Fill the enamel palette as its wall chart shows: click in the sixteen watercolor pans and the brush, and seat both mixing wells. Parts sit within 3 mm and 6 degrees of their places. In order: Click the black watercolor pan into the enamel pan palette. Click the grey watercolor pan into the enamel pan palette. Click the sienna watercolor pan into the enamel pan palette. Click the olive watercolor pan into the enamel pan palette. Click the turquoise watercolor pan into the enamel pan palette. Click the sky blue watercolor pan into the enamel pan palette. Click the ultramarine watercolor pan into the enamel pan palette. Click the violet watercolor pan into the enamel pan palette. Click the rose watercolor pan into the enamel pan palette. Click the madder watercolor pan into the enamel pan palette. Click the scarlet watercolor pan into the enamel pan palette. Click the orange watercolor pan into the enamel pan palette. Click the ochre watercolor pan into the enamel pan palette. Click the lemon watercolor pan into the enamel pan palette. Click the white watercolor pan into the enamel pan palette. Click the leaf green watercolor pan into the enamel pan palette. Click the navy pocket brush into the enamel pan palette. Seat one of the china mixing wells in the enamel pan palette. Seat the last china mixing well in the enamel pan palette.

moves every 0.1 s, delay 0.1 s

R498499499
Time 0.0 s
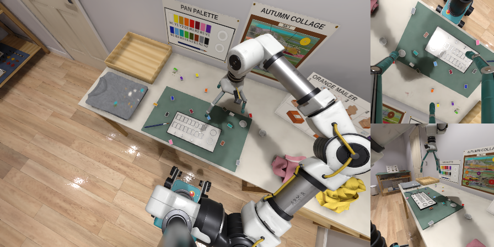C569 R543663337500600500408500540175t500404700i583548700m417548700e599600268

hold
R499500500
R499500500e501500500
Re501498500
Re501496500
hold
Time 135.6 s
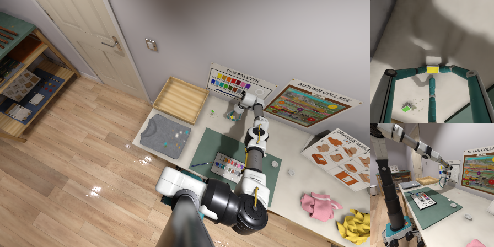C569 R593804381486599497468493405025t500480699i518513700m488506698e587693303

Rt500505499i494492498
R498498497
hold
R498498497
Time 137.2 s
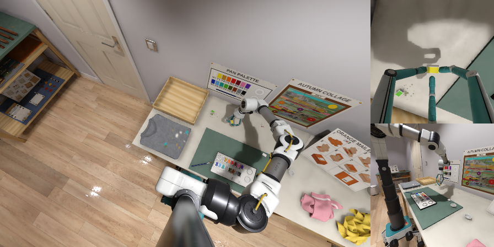C569 R588791364487599500456495410024t500479699i519513700m490506697e616678289

R473495425499515501500
R473497426499515501500
R474499426499516501500
R474500426499516501500
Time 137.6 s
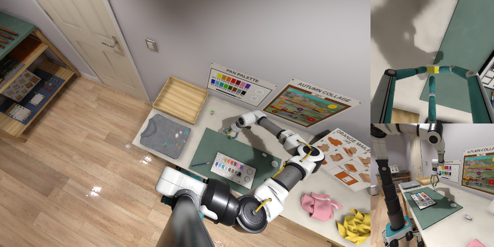C569 R579790339487599503441495419024t500479699i519513700m490506697e629671275

R475502426499516501500e518494466
R475503426499515501500e516497466
R475504428499515501500
R477508435499514501500
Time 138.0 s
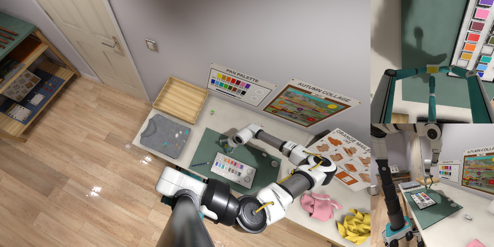C569 R571791312487599505426494433024t500479699i519513700m490506697e636670261

R481512446499512500500
R487514463499508500500
R491514479
R495511490499502500500
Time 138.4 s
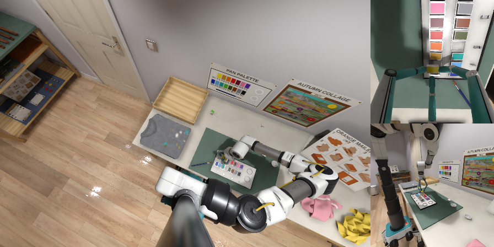C569 R566795299487599506419494441024t500479699i519513700m490506697e638673256

hold
hold
hold
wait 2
R499499500
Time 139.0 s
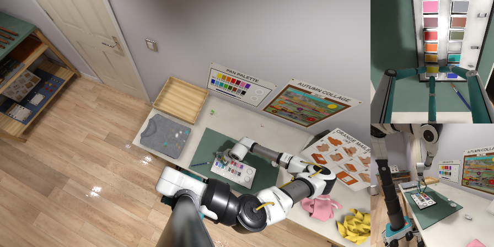C569 R565797297487599506419493442024t500479699i519513700m490506697e637675255

R499500502
hold
hold
R499499500
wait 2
R500500500501499500500e501497499
R501502500501498500500
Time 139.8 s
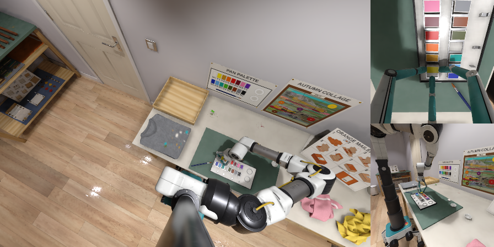C569 R566798298487599506419493442024t500479699i519513700m490506697e637675256

R501503500
R500504499500498500500t500504499i495494498
R499504499t500501500i498498500
Rt500499500i501500500
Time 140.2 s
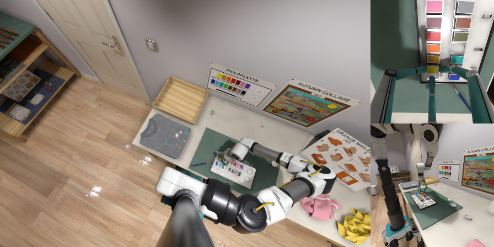C569 R566799298487599506420493441024t500479699i519513700m490506697e637675256

Rt500499500i501500500m499501500
R499498500t500498500i502501500m498501500
R499493499t500498500i503501500m497502500
R499488499
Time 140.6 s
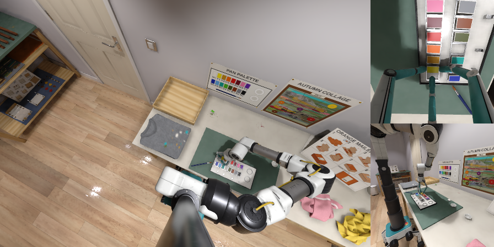C569 R566799298487599506420493440027t500477700i520514700m489506697e637675256

R501489497t500498500i502501500m497502500
R503493496t500503500i497497500m498501502
R504498496t500509500i492494500m504498502
R502501497t500513500i490492500m507496502
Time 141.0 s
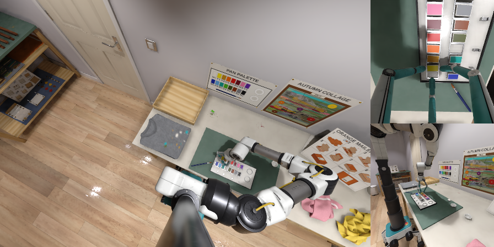C569 R567796297487599506420493440033t500476700i522514700m485508698e638673254

R500504498t500512500i489493500m503498501
R499508499t500506500i495497500m503498500
R499510499t500503500i495497500
R499512499t500504499i495497498m507496498
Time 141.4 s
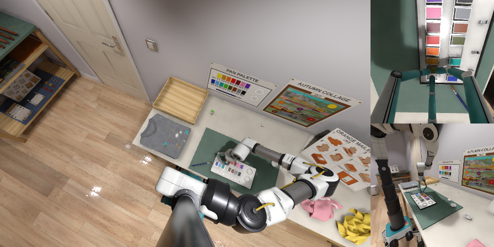C569 R568797297487599506420493440010t500490700i511507700m490505700e638674254

R499512499t500505498i493495497m508496497
hold
R498510498500500500500i497496499
Ri498497500
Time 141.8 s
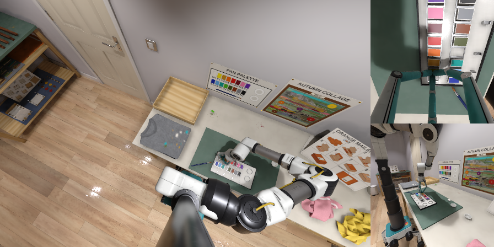C569 R569798298488599506420494440000t500494697i506505697m496503698e638674254

hold
hold
R497502497e500499500
R497495498e502495498
R500490498499498500500t500499501i501499501m500500499e504491495
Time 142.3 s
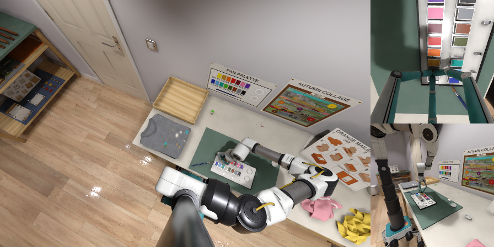C569 R569798298488599507420494440000t500494697i506505697m496503698e638674255

R507485499500495500500t500496501i503501501m496502500e506487490
R524482501500487500500t500488502i510505502m488507502e510479481
R542482503500478500500t500494502i505502502m494503502e512474474
R560486505500469500500t500493501i507504501m492504501e512474468
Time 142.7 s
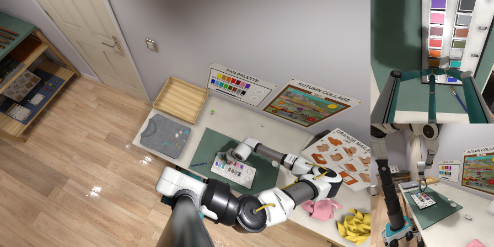C569 R571794297487599506424494436010t500488699i509506699m491505698e639670252

R572489506500463500500t500491500i508505500m492505500e510477468
R580493506500459500500t500485500i513508500m487508500e508487465
R584495506500456500500t500487500i512507500m489507500e505496470
R586498505500455500500m493504500
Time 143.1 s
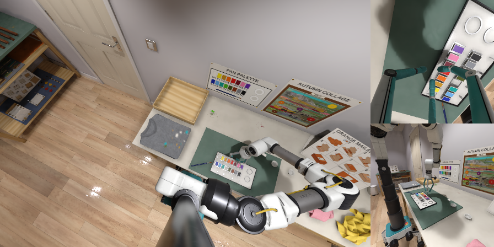C569 R597791299486599499459494409042t500472700i523514700m477514700e643663239

R587500506500454500500
R586502507500455500500
R584503507500456499500
R573507505500462499500
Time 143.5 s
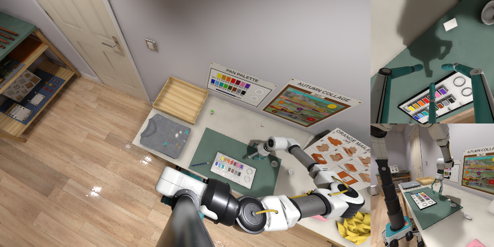C569 R623791301488599493503493400052t500468700i528516700m472516700e643663237

R558511504500469499500
R537513502500479499500
R520512501
R507508500501495499500
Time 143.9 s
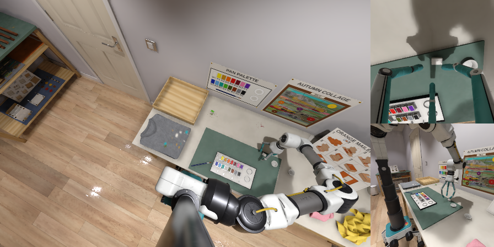C569 R644794302491599488540493409052t500468700i528516700m472516700e642666241

hold
R499500500
hold
hold
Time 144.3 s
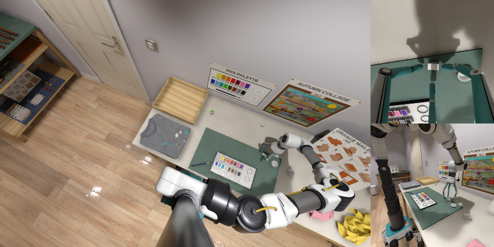C569 R646797302492599489544493410052t500468700i528516700m472516700e641668242

hold
R499503498500503499500
R499508496500505499500t500502500i498499500m502499500
R498511496499505500500t500505499i494497499m506497499
R498511497t500503500i498499500m502499500
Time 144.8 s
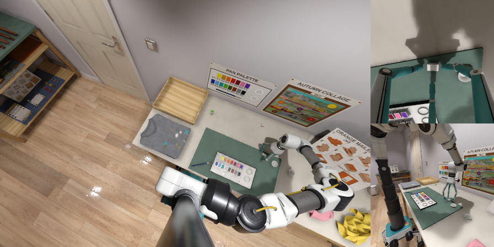C569 R647799302492599489541493409050t500469700i527516700m473516700e641668242

R498508498500502500500t500507500i495497500m505497500
Rt500510500i492495500m508495500
Rt500503499i495497499m505497499
Rt500505498i492495498m507495498
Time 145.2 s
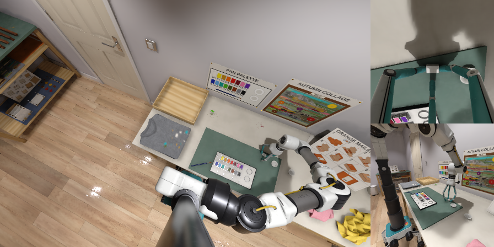C569 R646802301492599489539493408033t500478700i520512700m481511699e641670242

Ri494495498m505497498
Rt500507499i494495499m505497499
Ri496494499
hold
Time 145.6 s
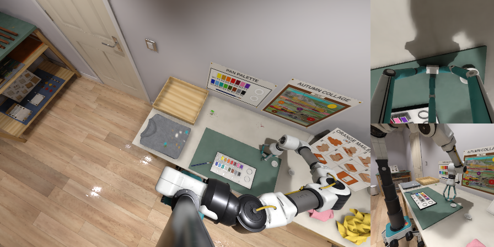C569 R646802301492599489539493408026t500479699i519513699m487507697e641670242

Ri495492498
hold
hold
hold
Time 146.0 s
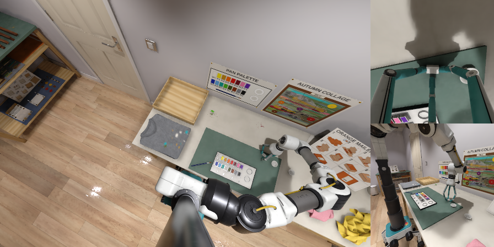C569 R646802301492599489539493408026t500479699i519512700m488507697e641670242

R498492499
R495485499500501500500
R485476499500506500500e504486492
R471471499500512500500
R451474498500521500500
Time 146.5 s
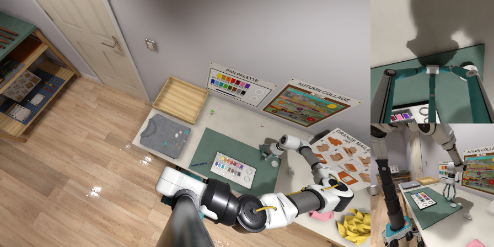C569 R644797301491599489536493407026t500479699i519512700m488507697e642666240

R432480498500529500500
R420487497500535500500
R413491497500537500500e500497502
R411494497500539501500e499498509
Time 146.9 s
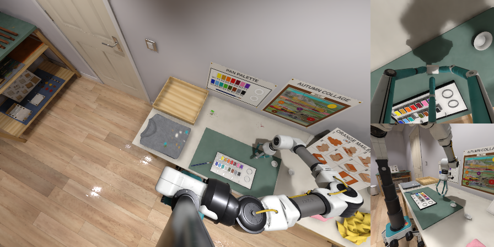C569 R622791301489599493504493400026t500479699i519512700m488507697e643663237

R410497498500540501500e498502515
R411499498500540501500e496506522
R412501497500540501500
R413503497500539501500
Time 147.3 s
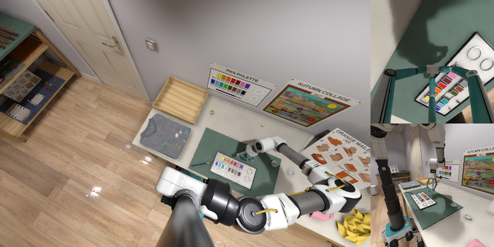C569 R597790301487599498465494407026t500479699i519512700m488507697e642663242

R415505497499538501500
R427510498499533501500t500504499i495491498
R442514498500527501500
R463515499500518500500
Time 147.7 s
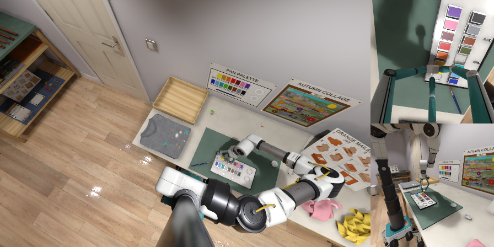C569 R567793300487599504427493432026t500478699i519512700m488507697e637674257

R480514498e492514511
R491509499
hold
hold
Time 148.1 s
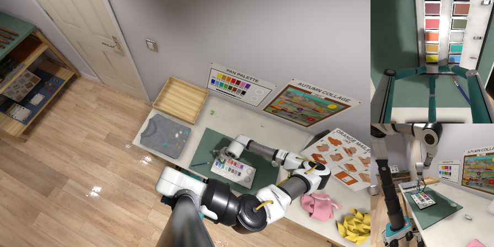C569 R560797300488599505419493441027t500478699i520511700m488507697e635677260

hold
hold
hold
R499499500
R500499500
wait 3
R498501500501502499500
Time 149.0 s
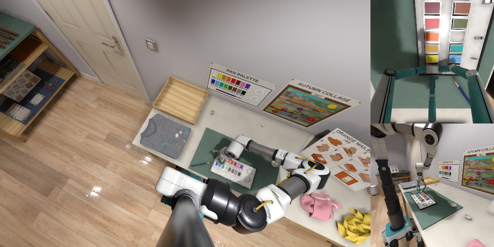C569 R560798300487599505419493442027t500478699i520511700m488507697e635677260

R498502500501503499500
R498503500
R499503500t500504499i495495498
R499503500t500501500i498498500
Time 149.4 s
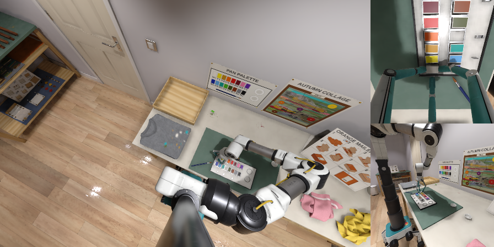C569 R560799300488599506418494444027t500478699i520511700m488507697e634678260

R499503500t500499500i501500500
R499501500t500499500i502500500m499501500
R499498500t500498500i502501500m498501500
R498492499t500497500i502501500m497502500
